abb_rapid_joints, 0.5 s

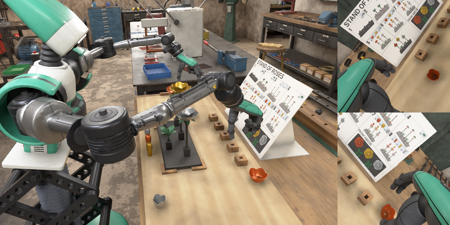R joints 108 47 -90 83 82 -60 20, 661 -200 165, 0 -1 -100, 95 32 0, 63, tips 16 8 124, 24 86 126, 6 86 125, -9 41 66, -22 39 59. L joints 108 70 -88 94 92 -60 1, 590 320 165, 0 0 -100, -91 41 0, 87, tips 15 4 124, 24 -98 125, 6 -98 125, -10 -40 66, -21 -39 60. Torso joints 188. Base. Camera 360 -895 598, 9 89 -44, 99 -12 -4
T_ROB_R: MoveAbsJ [107.8,47.0,-89.8,82.8,81.6,-60.4,20.0], vmax, fine, tool0;
T_ROB_R: g_MoveTo 62.6;
T_ROB_R: Set_thumb [15.5,8.0,124.4];
T_ROB_R: Set_index [23.8,85.7,125.5];
T_ROB_R: Set_middle [6.1,85.6,125.1];
T_ROB_R: Set_ring [-9.5,40.6,66.0];
T_ROB_R: Set_little [-21.6,39.4,59.5];
T_ROB_L: MoveAbsJ [107.6,69.9,-88.4,94.4,92.4,-60.3,0.8], vmax, fine, tool0;
T_ROB_L: g_MoveTo 86.9;
T_ROB_L: Set_thumb [15.1,4.1,124.2];
T_ROB_L: Set_index [23.6,-97.5,125.2];
T_ROB_L: Set_middle [6.3,-97.9,125.0];
T_ROB_L: Set_ring [-10.1,-40.3,65.9];
T_ROB_L: Set_little [-21.2,-38.9,59.6];
Set_torso [188.3];
Set_base [0.0,0.0,0.0];

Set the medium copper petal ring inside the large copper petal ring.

T_ROB_R: MoveAbsJ [102.3,44.6,-93.8,73.0,75.0,-53.1,28.3], vmax, fine, tool0;
T_ROB_R: Set_thumb [15.6,7.5,124.5];
T_ROB_R: Set_index [23.8,85.6,125.5];
T_ROB_R: Set_middle [6.0,85.7,125.2];
T_ROB_R: Set_ring [-9.5,40.7,65.5];
T_ROB_R: Set_little [-21.5,39.4,59.5];
T_ROB_L: g_MoveTo 87.2;
T_ROB_L: Set_thumb [15.2,4.3,124.2];
T_ROB_L: Set_index [23.6,-97.7,125.2];
T_ROB_L: Set_middle [6.3,-97.8,125.0];
T_ROB_L: Set_ring [-10.1,-40.3,66.0];
T_ROB_L: Set_little [-20.9,-38.9,59.5];
Set_base [-0.1,-0.1,0.0];
